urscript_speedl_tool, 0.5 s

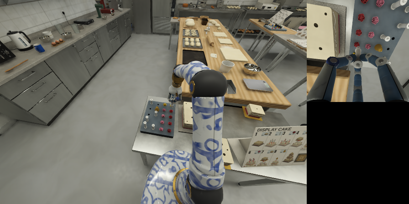R 149 593 526, 0 100 0, -86 0 51, 10, tips 0 -13 145, 11 7 145, -12 7 145. Base. Camera 800, 0 76 65, 100 0 0

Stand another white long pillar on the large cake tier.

speedl(in_tool([-0.133, -0.187, 0.008, -0.01, 0.00, 0.00]), a=5)
rq_move(255)
set_thumb([0.000, 0.000, 0.000])
set_index([0.003, -0.002, 0.001])
set_middle([0.000, 0.000, 0.000])
set_base([0.000, 0.000, 0.000])
